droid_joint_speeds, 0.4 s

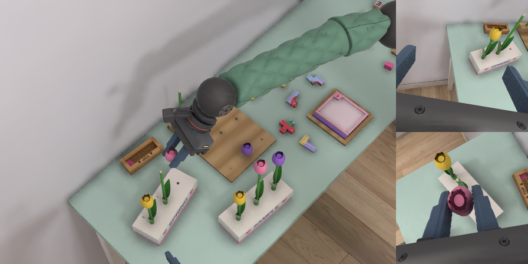R joints 109 5 -88 90 -74 57 3, 670 373 1068, 7 59 -81, 100 -10 1, 26. L joints 3 58 58 138 -101 99 13, 460 578 1105, 86 -6 -50, -11 -99 -7, 110. Torso joints 474. Base. Camera 23 700 2390, 43 -27 -86, -57 -82 -3

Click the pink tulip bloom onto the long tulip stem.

[0.00, -0.04, 0.00, -0.03, -0.01, 0.00, 0.00, 0.79, 0.00, 0.00, 0.00, 0.00, 0.00, 0.00, 0.00, 0.00, 0.000, 0.000, 0.000, 0.000]
